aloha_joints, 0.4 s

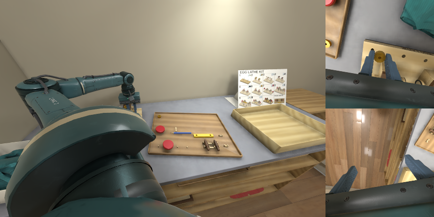R joints 126 22 -105 78 -57 97 -126, 479 -95 334, 0 0 -100, 0 100 0, 110. L joints 81 116 -88 99 93 -83 50, 212 625 105, 0 0 -100, -92 39 0, 24. Torso joints 371. Base. Head 57 34. Camera 77 74 497, 45 69 -57, 84 -54 0
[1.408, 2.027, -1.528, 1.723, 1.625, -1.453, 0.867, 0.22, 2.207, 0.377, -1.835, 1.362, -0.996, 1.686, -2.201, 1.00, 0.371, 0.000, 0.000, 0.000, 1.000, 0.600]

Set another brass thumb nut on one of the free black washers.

[1.408, 2.027, -1.528, 1.723, 1.625, -1.454, 0.867, 0.00, 2.207, 0.377, -1.835, 1.362, -0.996, 1.686, -2.201, 1.00, 0.371, -0.009, 0.003, 0.026, 0.999, 0.600]
